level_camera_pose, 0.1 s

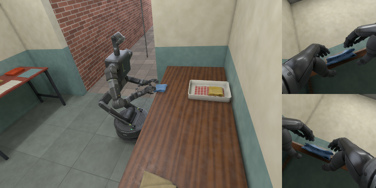R 9 980 1410, 92 38 11, 39 -91 -13, 68, tips 15 5 125, 21 88 126, 4 88 125, -13 89 122, -27 90 109. L 40 979 1502, 67 37 -64, -38 91 12, 69, tips 15 -5 124, 21 -88 125, 4 -89 125, -13 -89 122, -27 -90 109. Base. Camera 986, -8 58 81, 99 13 0
R502745602592538511539409487068t500500500i500500500m500500500r500500500l500500500 L510745625567537436462591512069t500500500i500500500m500500500r500500500l500500500 B500500500

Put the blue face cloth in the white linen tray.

R504745602592538511539409487069r500499500l500501500 L512745625567537436461591512069l500499500
